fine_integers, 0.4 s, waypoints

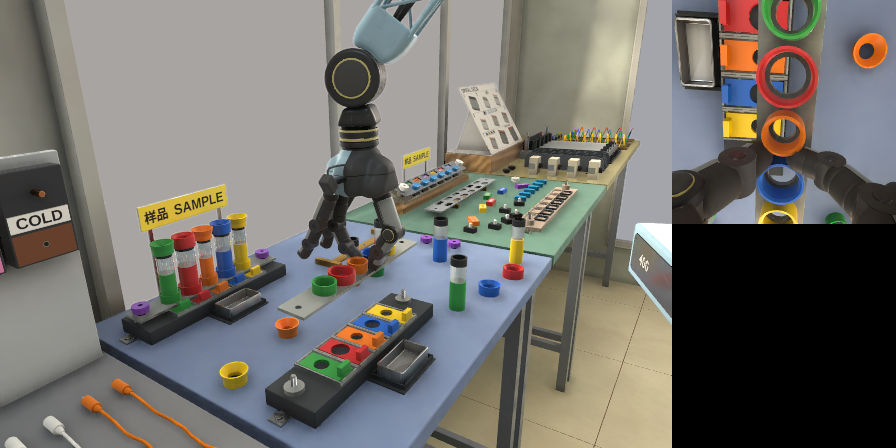R 579 -65 136, -1 0 -100, 93 -36 -1, 11, tips 0 -22 176, 30 102 174, 0 12 175, -30 99 175. Base. Camera 428 648 426, 25 -92 -31, -97 -25 -4
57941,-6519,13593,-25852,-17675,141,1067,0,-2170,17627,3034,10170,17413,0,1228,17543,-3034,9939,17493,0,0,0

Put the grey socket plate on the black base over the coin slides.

56685,-607,9390,-25778,-17609,139,6,0,1232,15908,3034,10775,16993,0,-2813,15006,-3034,9929,17500,5,0,2
